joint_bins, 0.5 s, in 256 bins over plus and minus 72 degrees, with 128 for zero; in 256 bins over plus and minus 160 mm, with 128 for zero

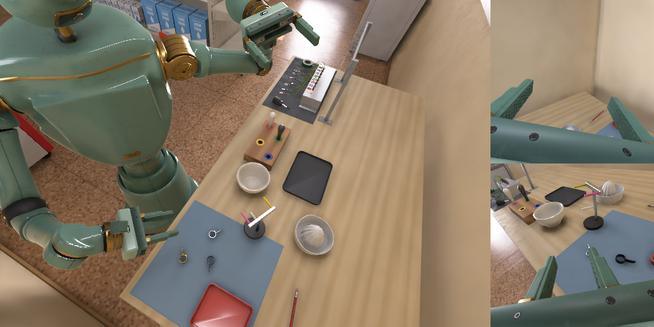R joints 47 11 -35 97 -127 85 -68, 494 69 934, -1 90 -44, 100 1 1, 46. L joints -2 70 79 143 -134 93 -7, 376 424 1285, 100 5 -7, 3 -97 -25, 110. Torso joints 262. Camera 741 127 1528, -48 29 -83, 43 90 7

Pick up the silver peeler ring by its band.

136 111 115 95 116 118 126 108 128 128 128 128 128 128 128 255 128
